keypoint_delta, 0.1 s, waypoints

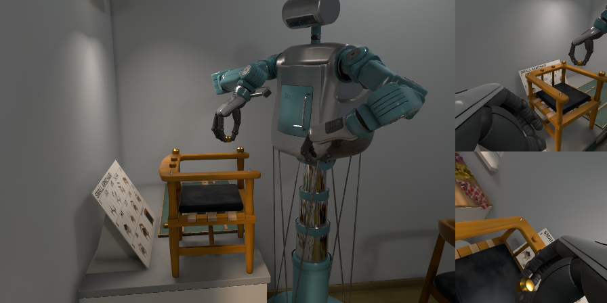R 0 224 1211, 0 100 1, -90 1 -43, 17, tips 14 31 125, 24 62 126, 6 64 125. L 220 214 882, 2 80 60, 99 6 -11, 8, tips 15 -35 124, 24 -58 125, 6 -59 125. Base. Camera 1387, 0 22 98, 100 1 0

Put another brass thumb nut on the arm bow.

R495500489486501490513501504t502513496i499493498m500493497 L500500501505501499496500500t500500499i500500500m500500499 B500500500
